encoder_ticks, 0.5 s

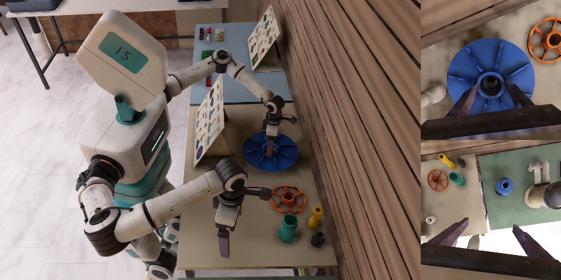R joints 127 42 -108 85 -63 100 -138, 480 -250 360, 0 0 -100, 0 -100 0, 128. L joints 101 54 -121 84 -81 69 -149, 505 372 80, 0 0 -100, 7 -100 0, 80. Torso joints 332. Base. Camera 605 -716 1212, -24 67 -71, 95 29 -5
3496,2521,815,3020,1327,3181,474,128,3197,2663,673,3006,1130,2831,351,80,332,0,0,2048

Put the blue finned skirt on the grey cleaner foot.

3496,2521,815,3021,1327,3181,474,128,3181,2657,672,3004,1123,2816,358,70,332,0,0,2048
